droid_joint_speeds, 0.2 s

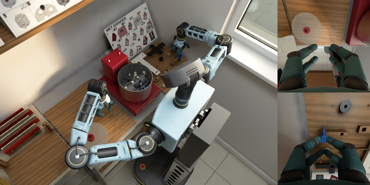R joints 77 94 -93 90 91 -74 -90, 370 -564 93, 0 0 -100, 8 100 0, 8, tips 19 -11 131, 19 13 131, -19 7 129, -19 -7 129. L joints 107 58 -88 124 -74 98 -28, 376 187 279, 0 0 -100, -9 -100 0, 31, tips 19 24 131, 19 -23 131, -19 -23 131, -19 23 131. Torso joints 750. Base. Camera -90 482 1311, 32 -41 -85, -78 -63 1

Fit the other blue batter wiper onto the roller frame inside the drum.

[0.00, 0.00, 0.00, 0.00, 0.00, 0.00, 0.00, 1.00, 0.000, -0.012, 0.001, 0.000, 0.009, 0.001, 0.000, 0.006, 0.002, 0.000, -0.006, 0.002, 0.00, 0.00, 0.00, 0.00, 0.00, 0.00, 0.00, 0.73, 0.000, 0.000, 0.000, 0.000, 0.000, 0.000, 0.000, 0.000, 0.000, 0.000, 0.000, 0.000, 0.000, 0.000, 0.000, 0.00]
